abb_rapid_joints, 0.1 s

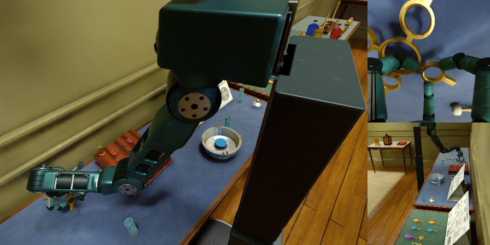R joints -28 28 70 -36 -82 -114, 536 174 50, -1 0 -100, -79 61 1, 39, tips 0 -27 137, 24 14 137, -24 14 136. Torso joints 709. Base. Camera -72 323 788, 36 -66 -66, -89 -45 -4
MoveAbsJ [-28.4,28.0,70.4,-36.2,-81.8,-114.1], vmax, fine, tool0;
g_MoveTo 39.0;
Set_thumb [0.0,-27.4,137.0];
Set_index [24.2,14.0,136.5];
Set_middle [-24.2,14.0,136.5];
Set_torso [708.7];
Set_base [0.0,0.0,0.0];

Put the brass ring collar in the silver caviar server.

MoveAbsJ [-28.4,26.9,78.4,-36.8,-88.3,-116.5], vmax, fine, tool0;
g_MoveTo 24.4;
Set_thumb [0.0,-13.0,128.8];
Set_index [2.3,1.0,121.3];
Set_middle [-2.2,1.0,121.3];
